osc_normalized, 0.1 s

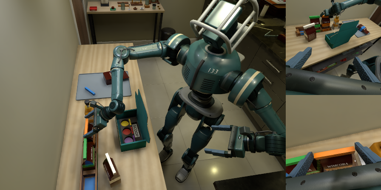R 653 -258 182, 64 -45 -62, -56 -83 1, 109. L 356 243 351, 29 -81 -51, -94 -34 0, 110. Base. Camera 850 321 997, -50 -49 -72, -73 68 5

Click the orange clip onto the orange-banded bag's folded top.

[0.000, 0.000, 0.000, 0.000, 0.000, 0.000, -1.00, 0.000, 0.000, 0.000, 0.000, 0.000, 0.000, -1.00, 0.000, 0.000, 0.000]
